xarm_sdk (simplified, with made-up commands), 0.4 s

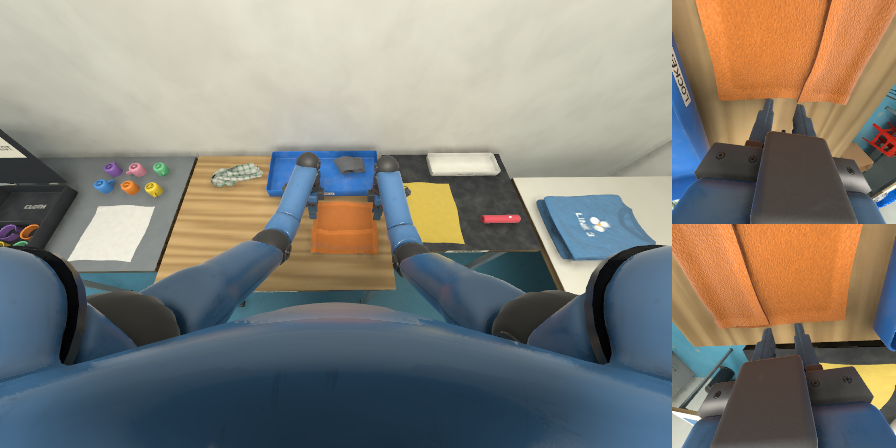R 538 -162 842, -21 1 -98, 98 -1 -21, 30. L 542 90 843, -28 0 -96, -96 2 28, 30. Base. Head 0 63. Camera 91 0 1623, 46 0 -89, 0 -100 0
right.set_servo_cartesian([537.7, -162.5, 842.5, -167.8, -0.3, 89.2])
right.set_gripper_position(272)
left.set_servo_cartesian([541.7, 89.7, 843.2, 163.8, -0.1, -90.9])
left.set_gripper_position(273)
base.move(0.0, 0.0, 0.0)
head.move(-0.1, 63.0)

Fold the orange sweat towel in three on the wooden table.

right.set_servo_cartesian([610.6, -164.6, 848.3, -174.5, -0.4, 89.2])
left.set_servo_cartesian([615.3, 89.3, 849.2, 174.4, 0.0, -90.9])
base.move(0.0, -0.1, 0.0)
head.move(-0.2, 62.9)
